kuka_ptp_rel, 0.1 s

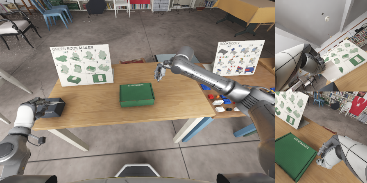R joints 48 47 -49 106 57 -67 49, 666 -139 165, -20 23 -95, 95 29 -13, 10, tips 16 37 134, 25 64 135, 7 64 135, -11 65 132. L joints -29 24 20 116 -73 9 105, 450 475 191, 81 7 -58, -58 -5 -82, 0, tips 18 -44 134, 25 -55 135, 6 -58 135, -11 -52 131. Torso joints 784. Base. Head 0 50. Camera 131 -1 677, 64 -1 -77, -1 -100 0

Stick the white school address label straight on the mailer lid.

R: GRIP(10.0)
L: PTP_REL {A1 -0.27, A2 7.00, A3 -7.89, A4 1.67, A5 0.62, A6 -10.62, A7 1.66}
